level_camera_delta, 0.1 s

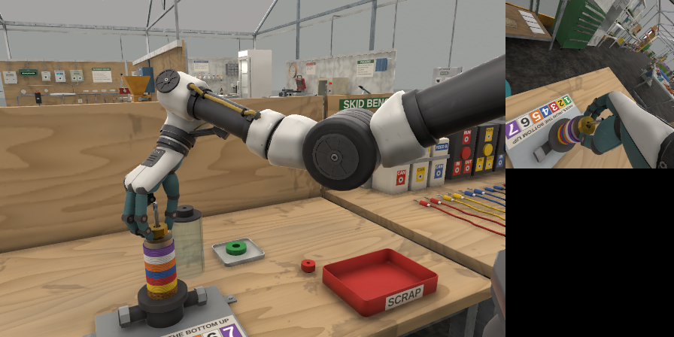R -172 246 566, 0 100 1, -64 0 -77, 29, tips 15 25 124, 24 69 126, 6 69 125, -10 42 57, -22 41 51. Base. Camera 413, 0 24 97, 100 1 0

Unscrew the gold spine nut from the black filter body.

R501500501499501499506t500496500i500504500m500504500r500500500l501499500 B500500500
